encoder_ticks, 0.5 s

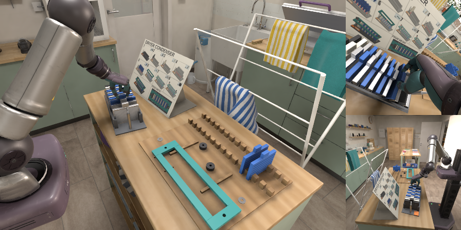R joints -26 45 44 97 -82 61 114, 424 402 121, 1 1 -100, 100 -7 1, 17, tips 14 25 124, 15 69 125, 6 45 62, -10 43 56, -22 42 50. Torso joints 792. Base. Camera 257 -480 639, 35 72 -59, 90 -44 0
1750,2561,2553,3153,1115,2747,3346,17,14,25,124,15,69,125,6,45,62,-10,43,56,-22,42,50,792,0,0,2048

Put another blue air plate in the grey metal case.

1949,2450,2575,3230,1152,2630,3201,29,15,16,124,15,77,125,6,44,73,-10,40,64,-21,40,56,792,0,0,2048
